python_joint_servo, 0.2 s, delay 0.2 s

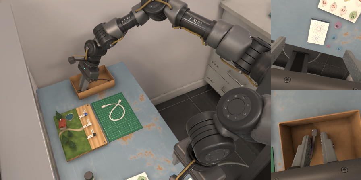R joints -57 112 16 71 -23 21 101, 535 -708 23, 46 2 -89, 5 -100 1, 20. L joints 138 -13 -122 92 -43 45 -159, 452 -72 222, 0 0 -100, 0 -100 0, 110. Torso joints 643. Camera 677 57 807, -32 -59 -74, -87 50 -1
right.servo_j([-0.987, 1.952, 0.281, 1.231, -0.397, 0.370, 1.769])
right.gripper.move(0.020)
left.servo_j([2.405, -0.234, -2.125, 1.602, -0.745, 0.782, -2.770])
left.gripper.move(0.110)
torso.move(0.643)

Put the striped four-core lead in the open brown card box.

right.servo_j([-0.768, 1.968, 0.204, 1.257, -0.568, 0.422, 1.729])
right.gripper.move(0.045)
left.servo_j([2.405, -0.234, -2.124, 1.603, -0.745, 0.781, -2.769])
